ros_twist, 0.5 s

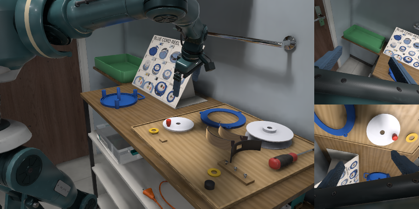R 356 -503 165, 33 18 -93, -90 37 -25, 110. L 451 265 417, 87 -32 -38, -35 -94 -1, 110. Base. Camera -541 -697 459, 88 30 -38, 32 -95 0

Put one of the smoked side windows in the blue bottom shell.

right_twist: {linear: {x: -0.153, y: -0.172, z: -0.049}, angular: {x: -0.64, y: 0.55, z: -0.05}}
right_gripper: {position: 0.110}
left_twist: {linear: {x: 0.000, y: 0.000, z: 0.000}, angular: {x: 0.00, y: 0.00, z: 0.00}}
left_gripper: {position: 0.110}
cmd_vel: {linear: {x: 0.000, y: 0.000}, angular: {z: 0.000}}
